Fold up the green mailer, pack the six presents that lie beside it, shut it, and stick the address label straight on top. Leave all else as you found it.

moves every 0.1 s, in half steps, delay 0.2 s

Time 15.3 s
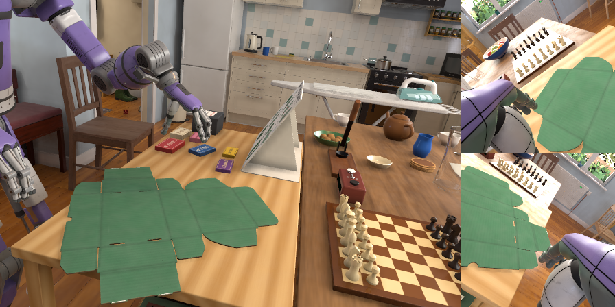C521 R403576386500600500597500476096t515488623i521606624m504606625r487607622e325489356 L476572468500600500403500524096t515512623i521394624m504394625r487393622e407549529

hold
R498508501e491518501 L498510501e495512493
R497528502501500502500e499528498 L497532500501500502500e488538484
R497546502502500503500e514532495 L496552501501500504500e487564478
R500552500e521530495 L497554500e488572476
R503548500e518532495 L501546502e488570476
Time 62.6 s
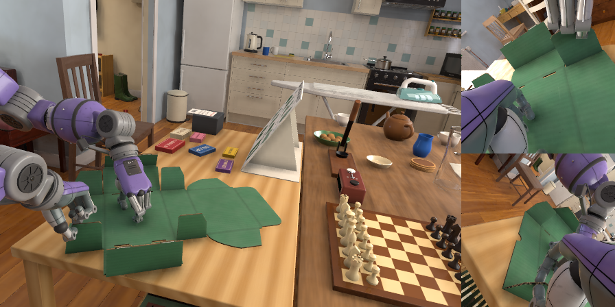C521 R438598384529595510491492599000t518538605i520554607m507543571r490540562e404544286 L452610420502600501437500578029t516484607i516423607m506456574r490460566e370565465

R538482517504498501500m500500497
R548484517506498499500m500500497r500501498 Li499499502
R555490518506500499500
R556498519506500499500m500501498r500501498 Li499498502
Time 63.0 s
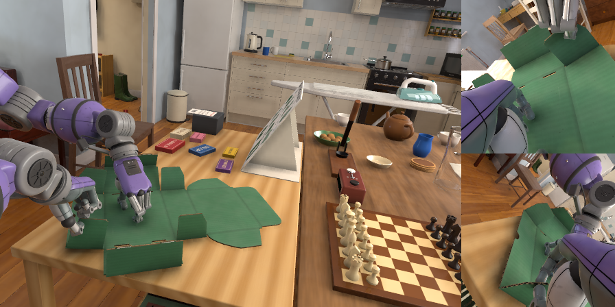C521 R441596386528595511490491599000t517538605i519554607m507543567r490540559e407544288 L452610420502600501437501578029t516484607i516423607m506456574r490460566e370565465

R556508519507500501500
R558518518
R553526517504500501500m500501499r500502499
R546532516506498499500
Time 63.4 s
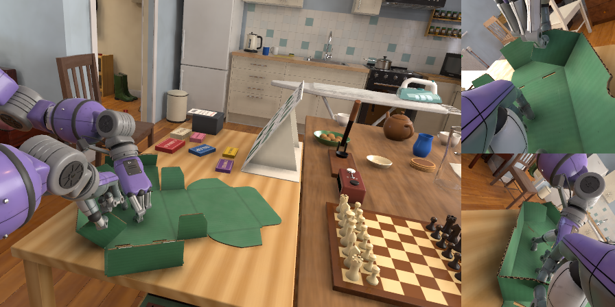C521 R451594390528595516489487599000t517538605i519553607m507544564r490542556e411545293 L453610420502600501437501578029t516483607i516423608m506456574r490460566e370565465

R536534513506498499500 Lt499500501
R528532510504500501500t502507497i501493496
Rt501502499i500497499 L496524499500502503500
R508508503t500499500i500501500
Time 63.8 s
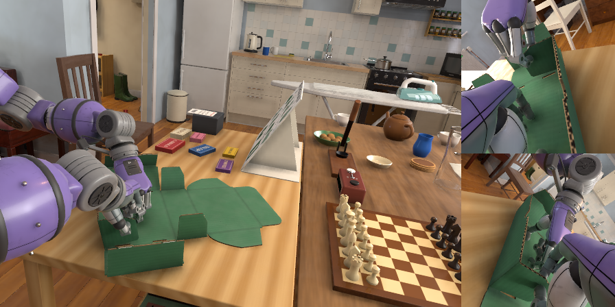C521 R460599393527594519488484598000t516538605i519553607m507545563r490543555e413548299 L453610420502600501437501578029t516483607i516423608m506456574r490460566e370565465

R504500501t500499500
R506492502t500498500i500503500
R534472512497500500500t500497500i500503500 Lt499501501
R571452523496500502500t500495501i499506500m500499502r500499501e546478545
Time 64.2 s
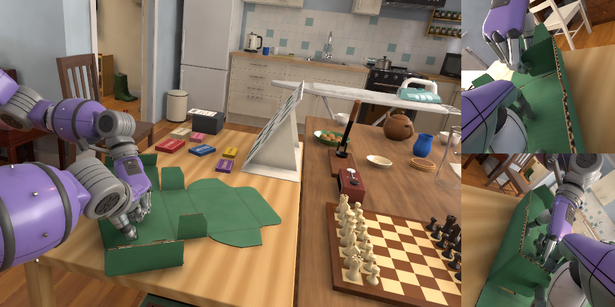C521 R462601394527594520488483598000t516537605i519554607m507545563r490543555e414549300 L452610420502600500437501578029t516483607i516423608m506456574r490460566e370565465

R599454530491502505500t501496501i499506500m500499505r500498505
R610472532487502507500m500498507
R608492532485500506500m500499507r500499505
R603504531486502504500m500500505r500499505
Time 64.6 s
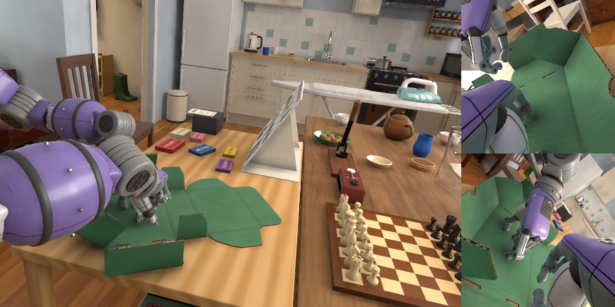C521 R475593397526595516489486598004t516533606i518560607m507544565r490542557e422546309 L453610420502600500437501578029t516483607i516423608m506456574r490460566e370565465

R571506523490502503500m500501504r500499505 Li499498501
R530504511
Rt500499501
Ri500500501
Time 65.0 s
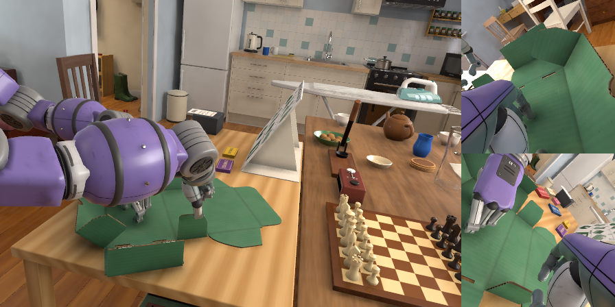C521 R494592403521597508490494599005t517532606i518562607m507543573r490540564e432540332 L453610420502600500437501578029t516483607i516423608m506456574r490460566e370565465

Li500498501
hold
hold
R506504499
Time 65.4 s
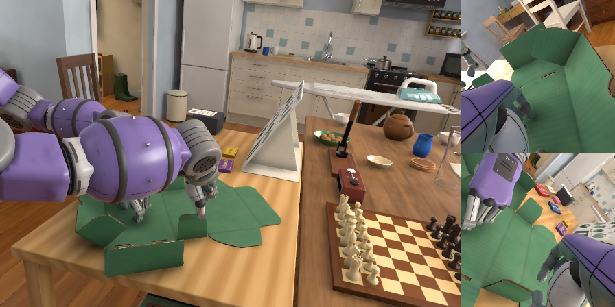C521 R495592403522597507490495599007t517531607i518562608m507544574r490540566e432540332 L452610420501600501437500578029t516483607i516422607m506456574r490460566e370565465

Li500499502
hold
Lt500502500
hold
R504510501t500501500i500499500
R504532501
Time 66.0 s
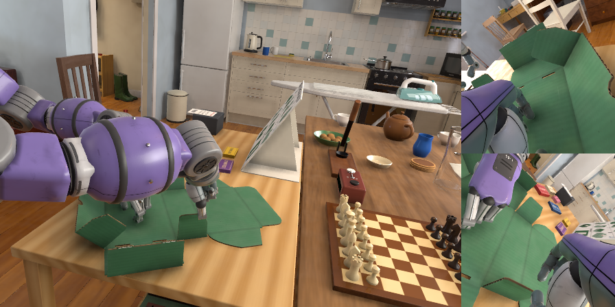C521 R495592403522597507490495599007t517531607i518562608m507544574r490540566e432540333 L453610420502600501437500578029t516483607i516423607m506456574r490460566e370565465

R506550502500498500500t500504500i500496500
R504544501t500502499i500497499
R502526501t500499500i500499500
R503512500t500499499i500499499
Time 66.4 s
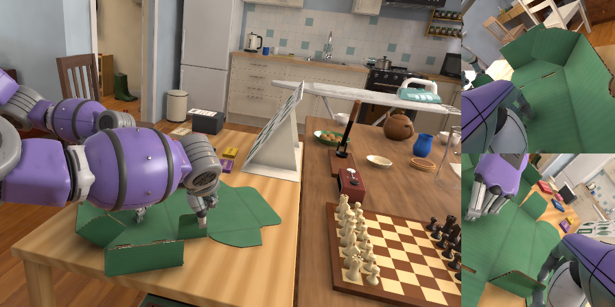C521 R496599404522597507489495599003t517534607i518560608m507544574r490540566e431541336 L453610420502600501437500578029t516484607i516423607m506456574r490460566e370565465

R503506500t501503498i501495498m500500499r500500499
Rt501507497i501492496m500500497r500500497 Li499498502
Rt501506498i501494498
Rt501506497i501496498m500500497r500500497
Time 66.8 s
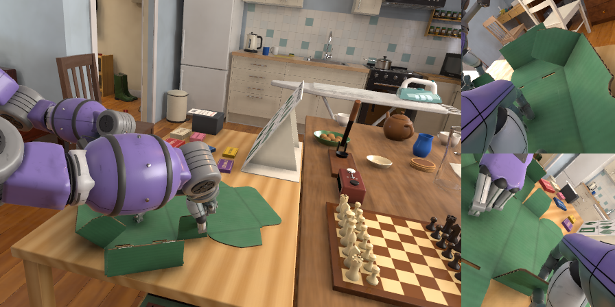C521 R496601404522597507489495599001t518534605i519556607m507544574r490540565e431542337 L453610420502600501437500578029t516484607i516423607m506456574r490460566e370565465

Rm500500497r500500497
Rt500506498i500497500 Li499497502
Rt500507498i500497499m500500497r500500497
Rt501508497i501496499m500500497 Lt501501501
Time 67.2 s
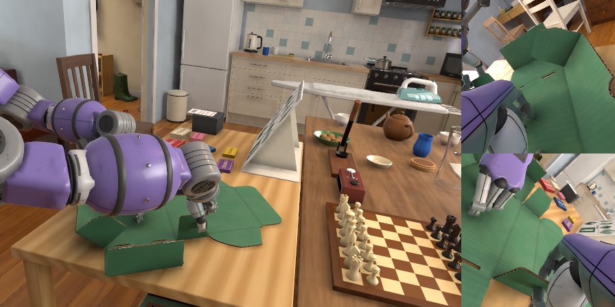C521 R496601403522597507489495599000t518536605i520552605m507545571r490540561e431542337 L453610420502600501437501578029t516484607i516423607m506456574r490460566e370565465

R500500500i501495498r500501497
R490492500500498500500t501508496m500500497
R478484498500496500500t501510496i501494497m500500497
R469480494499496502500m500500497r500501499
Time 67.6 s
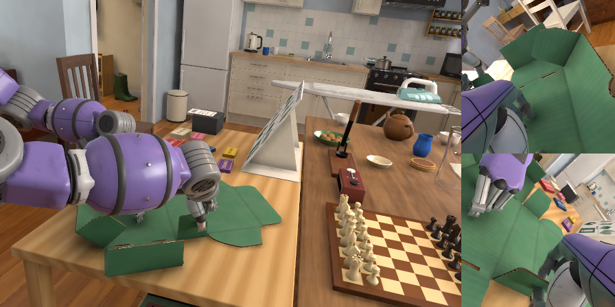C521 R495601404522597507489495599000t518536606i520552606m507546569r490541557e431542337 L453610420502600501438501578029t516484607i516423608m506456574r490460566e370565465

R463480489500496500500i501492496m500500497e495498448
R460484486500496497500t502509495i500491495r499501499
R459488488501494496500m500499498 Lt501501500
R457494486504492495500t502509495i500490494m500499498 L498524503
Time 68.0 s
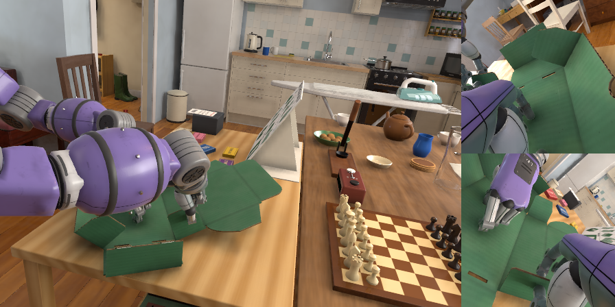C521 R489596402523597508486495599000t517539606i521552608m507546565r490542556e430543329 L452610419501600501438500578029t516484607i516423608m506456574r490460566e370565465

R459502488509488495500 Li499497502
R462508487509488495500 Lt500501500
R466514488508488493500
R468520492510488490500
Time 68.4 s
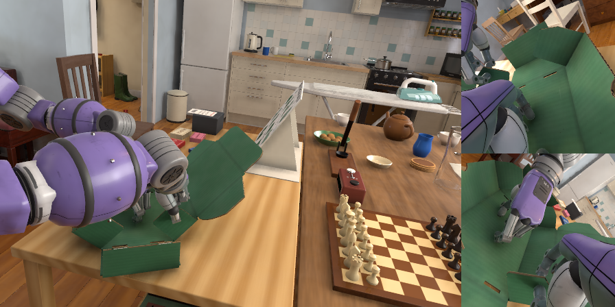C521 R481595400527595513480492598000t516539606i521552608m507545563r489543556e426544318 L452610419501600500438501578029t517484607i516423608m506456574r490460566e370565465

R469526494512490489500 Li499496502
R472532493512494492500t504509496i501490492
R477534494511496493500 L498518503t499501501
R488528496507496495500 L500502503500498503500
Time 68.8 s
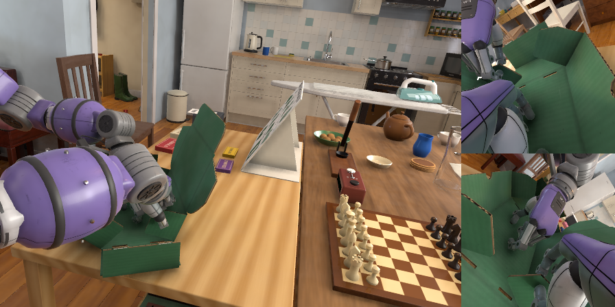C521 R475597398534592522472487595000t516538605i521552608m507545563r489543556e421548311 L452610419502600500438501578029t516483607i516423607m506456574r490460566e370565465

R497520498501498498500i502491494 L502474504
L499432507
L493402518500502500500t500500499i500502499
L480404541i501503498
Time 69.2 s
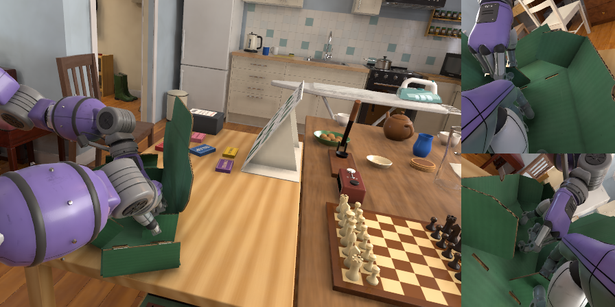C521 R472600397536589527471484594000t517538605i519552607m507545563r489543556e418550308 L452606420501600501437500578031t515484608i515419609m506456574r490460566e370564466

R502512501 L471418562499504502500
L465432577499506502500i500502499
L460442589502508501500i500501500
L459468593500508503500
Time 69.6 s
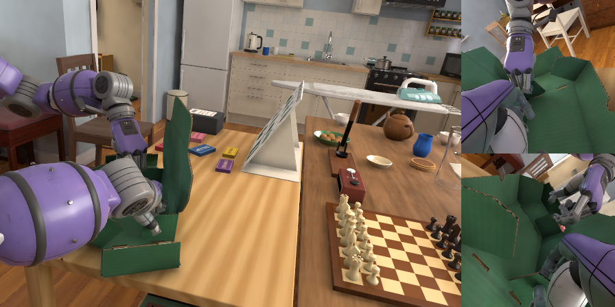C521 R472600397536589527471484594000t517538605i519552607m507545563r489543556e418550308 L447587429501600500439500579030t516484607i516422608m506456574r490460566e369559474

L464488587499506502500
L479500552
hold
L502502501
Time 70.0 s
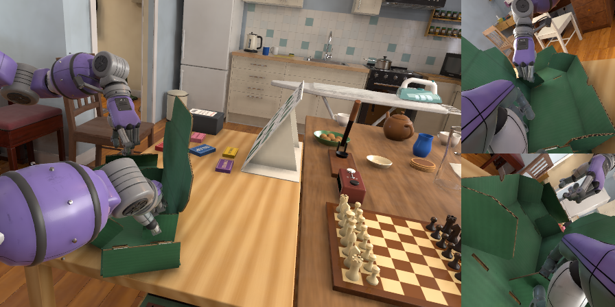C521 R472600398536589527471484594000t517538605i519552607m507545563r489543556e418550308 L439581447501600500442500582029t516484607i516423608m506456574r490460566e360553486

hold
hold
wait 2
L503502502
hold
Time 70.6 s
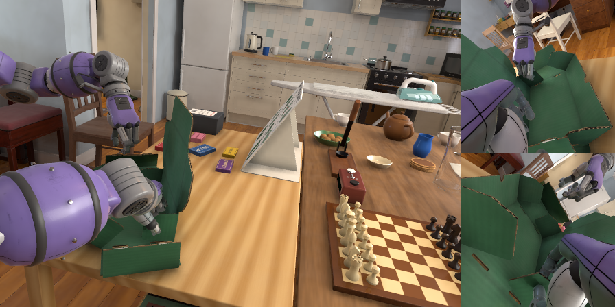C521 R472600397536589527471484594000t517538605i519552607m507545563r489543556e418550308 L439581448501600500443500582029t516484607i516423608m506456574r490460566e359553487

hold
Rt503509498i502490494
hold
L499518504500502500500
L496542515500504500500
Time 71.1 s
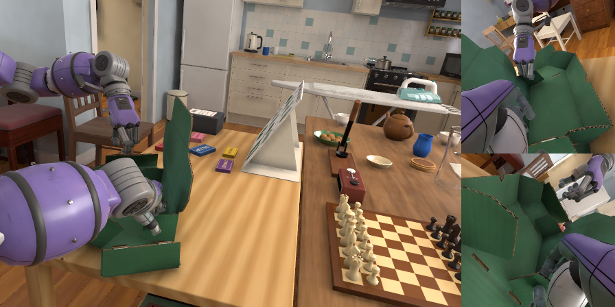C521 R472600397536589527471484594000t517538606i519552607m507545563r489543556e418550308 L439581448501600500443500582029t516484607i516423608m506456574r490460566e359553487

L490548528
L487534538
L487522546
L486518550
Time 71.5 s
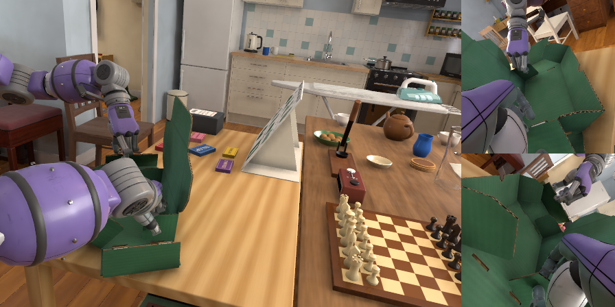C521 R472600397536590527471484594000t518537606i519552607m507545563r489543556e418550308 L437588452501600500444500583029t516484607i516423608m506456574r490460566e356554487

L485518552
L487522548
L488528544
L490530541
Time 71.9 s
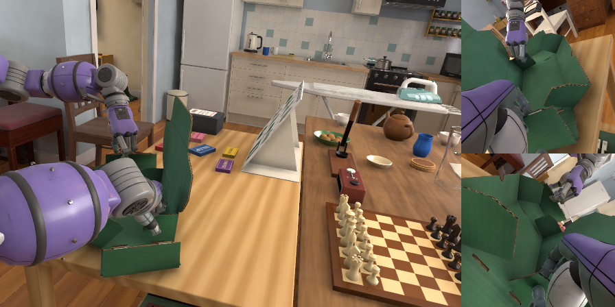C521 R472600397536589527471484594000t518537606i519552607m507545563r489543556e418550308 L434592462501600500444500583029t516484607i516423608m506456574r490460566e351553490

L493522528
L497510513
L503488492
L510464472
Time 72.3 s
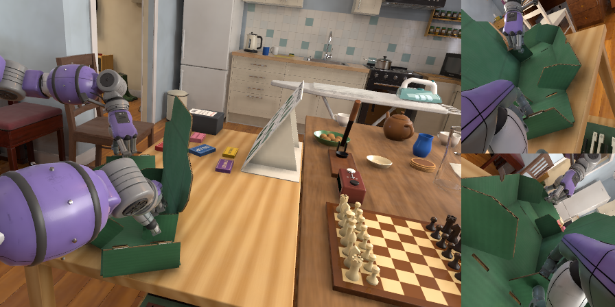C521 R472600398536590527471484594000t518537606i519552607m507545563r489543556e418550308 L432597470501600500444500583029t516484607i516423608m506456574r490460566e348553491

L513446464
L512438466t500499500i500501500
L504452450504502488500t501494500i501507500
L493478423510504472500t502488500i502512500
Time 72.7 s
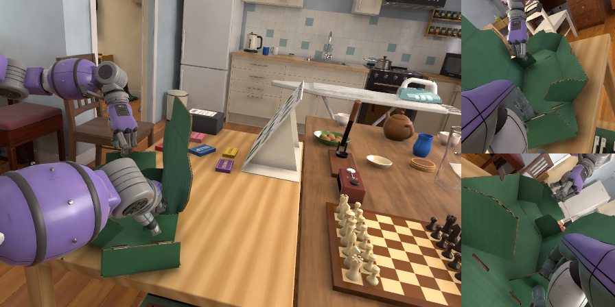C521 R472600397536590527471484594000t518537607i519552607m507545563r489543556e418550308 L434588464501600501444500583029t516484607i516423608m506456574r490460566e350552491

L484502408513506464500t502488500i502512500
L484514408513506462500i500505500
L489514433508504471500i500504500
L496506469t500498499i500502500
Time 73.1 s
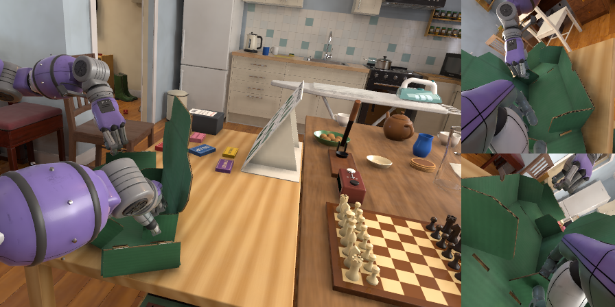C521 R472600397536590527471484594000t518537607i519552607m507545563r489543556e418550308 L432584449520598508447504585011t517472607i518435608m506456574r490460566e346554491

L502502497500500497500t499505499i500504499m500500499r500500499
Lt499504500i500501500m499500500r500501500
L502502501t501500500m499500500
Lt500501500m500500501
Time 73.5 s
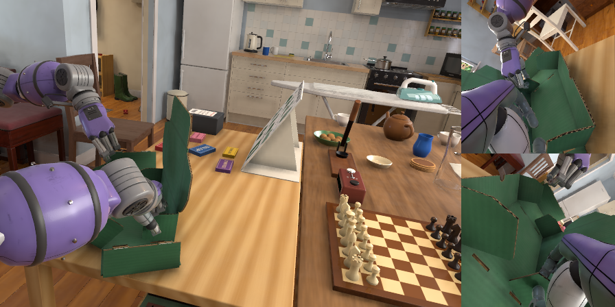C521 R472600398536590527471484594000t518537607i519552607m507545563r489543556e418550308 L432586442530595510448507585010t517472606i518438607m506456574r490460566e342558488

L500520500t500495500i500501500
L502544501t500498499i500502499m501500500r500499499
L500548500t501500500i500501500r500499500
L500534500t500497500i500504500
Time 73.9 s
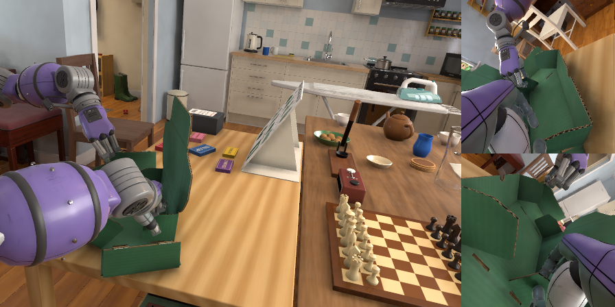C521 R472600397536590527471484594000t518537607i519552607m507545563r489543556e418550308 L432588442530595510448507585008t517470606i518438608m506457575r490460566e342558488

L501518498i501504500
Lt500496500i501505500m499500500
Lt500496500i501505500
L502500501i500505500
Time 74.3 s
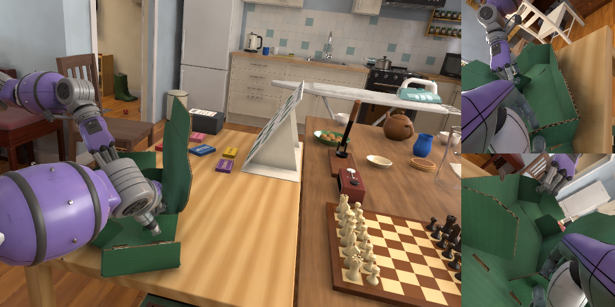C521 R472600397536590527471484594000t518537607i519552607m507545563r489543556e418550308 L432594442530595510448507585003t517467606i519442608m507457574r490459566e340560486

Lt500502500i500505500
Lt500499499i500501499m500500499r500500499
Lt501496497i501503497m500500497r500500497
Lt501490495i502507495m500500497
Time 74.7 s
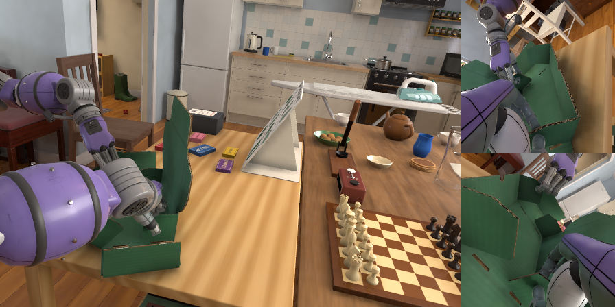C521 R472600397536590527471484594000t518537607i519552607m507545563r489543556e418550308 L432594442530595510448507585000t517466607i519448608m506457574r490459566e340560486

Lm500500497r500500497
Lt500493497i500506497m500500497r500500497
L513504503497502498500t500493497m500500497
L528508507489504494500i499507496m500500497r500500497
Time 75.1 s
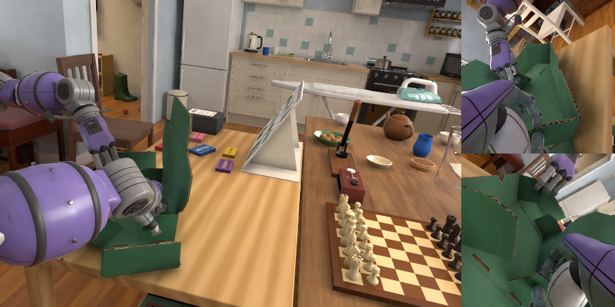C521 R472600397536590527471484594000t518537607i519552607m507545563r489543556e418550308 L432594442530595510448507585000t518463605i522449606m506457570r490459562e340560486

L540516511489504494500t502492497m500500497
L544524512492502497500m500500497r500499497
R500512497505500484500 L543534511495502496500m500500497r500499497
R493514492513504462500 L541542510495502496500
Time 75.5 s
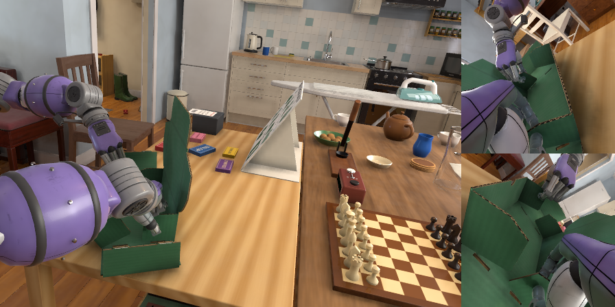C521 R472600397536590527471484594000t518537607i519552607m507545563r489543556e418550308 L438596444533594504451514586000t516463605i519449607m506457566r490459559e342560486

R492512491517504447500 L526534506m500499498r500499499
R495508496519500444500 L510518503
R498506499515500448500
R499508502515500453500 L502508501
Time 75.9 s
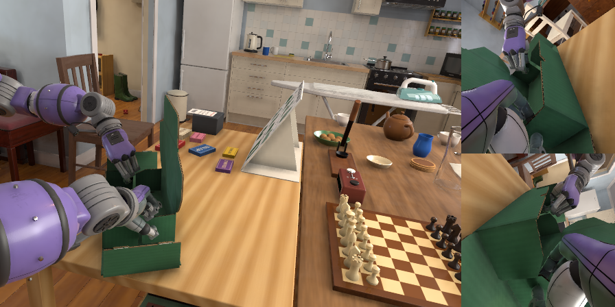C521 R472600397559573533468484593000t518537608i519552607m507545563r489543556e411553302 L445602445535594501452517586000t516463605i519449607m506456563r490458556e347562483

R499510502513500462500
R500512500510500472500
R501512498504500482500
Rt501510495i502490493
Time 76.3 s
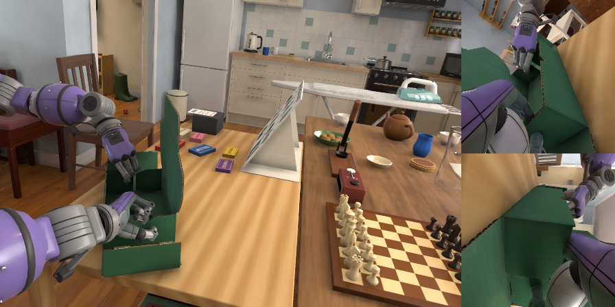C521 R472600397578548540463485591000t519537608i519552607m507545563r489543556e402559300 L445602445535594501452517586000t516463605i519449607m506456563r490458556e347562483

R498516499499500494500
Rt500512493i502492496
hold
Lt503493497m500499500r500499499
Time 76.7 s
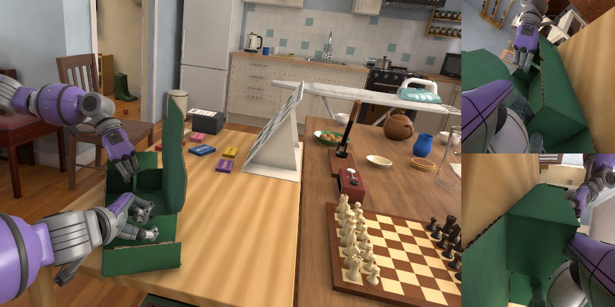C521 R473599397580545540463485592000t519537608i520551607m507545563r489543556e399562301 L445602445535594501452517586000t516463605i519448607m506456563r490458556e347562482

L502506501t502497499i501503498
L502504501t500501500i500499500m500501500r500501500
L502502501m500501500r500501501
L500500500t500502500i500498500
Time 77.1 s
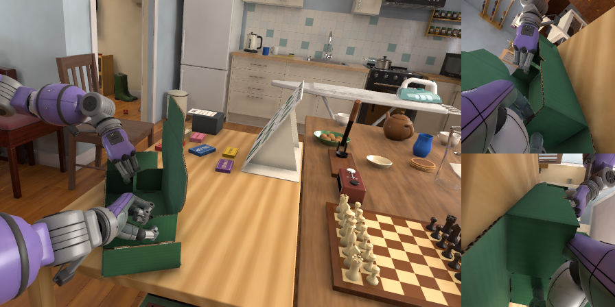C521 R473600397580546539463485592000t518538607i519552608m507545563r489543556e400561300 L445602445535594501452517586000t516463605i520448607m506455563r490457556e347562482

L490464503495490503500t500503500i500498500
L477416507487474510500t500505500i499496500
R496514505 L475402534483462515500t500509502i498488500m500501505r500501504
L484416572478454518500t500506502i498491498m500502507r500502506
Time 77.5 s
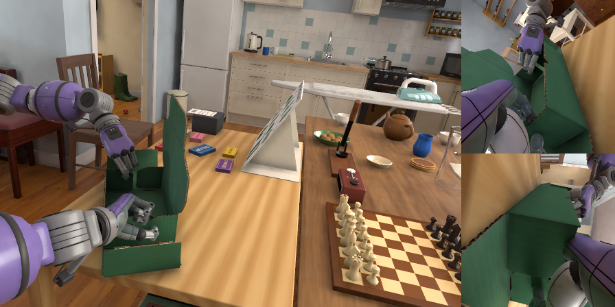C521 R473600396580545539463486592000t518538607i519552608m507545562r489543556e400561300 L443596446534594500447519583001t516466605i519444608m506456563r490458557e346562483

L493436586475450519500t501503500i499493498m500500508r500502506
L496456576475450519500t501499500i500499500m500499506r500501505
L500476548483464515500m500499504
L502492520492484507500i500502501r500500502
